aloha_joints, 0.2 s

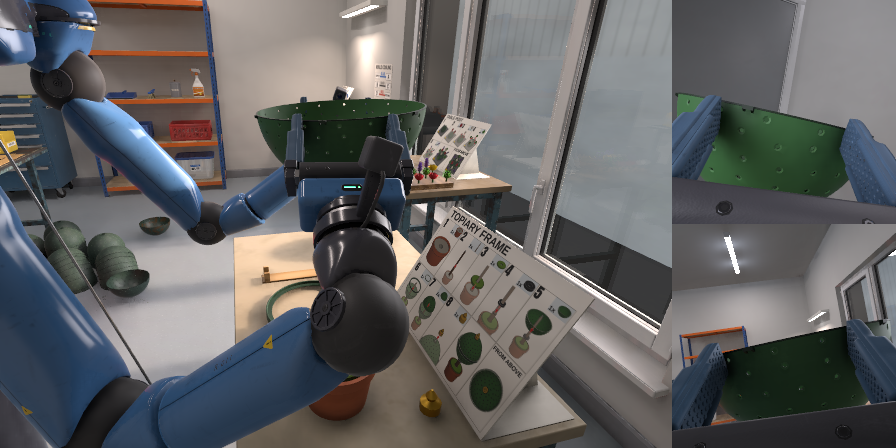R joints 25 21 111 -58 81 -48, 500 -207 524, 15 85 50, 98 -17 0, 94. L joints -1 29 96 -61 80 -54, 539 18 524, -14 -86 49, -99 17 1, 94. Torso joints 593. Base. Camera 397 -629 595, 20 90 -39, 98 -21 1
[-0.011, 0.512, 1.682, -1.066, 1.389, -0.947, 1.00, 0.437, 0.362, 1.929, -1.007, 1.407, -0.830, 1.00, 0.593, 0.000, 0.000, 0.000]

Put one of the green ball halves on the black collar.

[-0.006, 0.507, 1.687, -1.065, 1.388, -0.937, 1.00, 0.427, 0.352, 1.938, -1.018, 1.398, -0.825, 1.00, 0.593, 0.000, 0.000, 0.000]
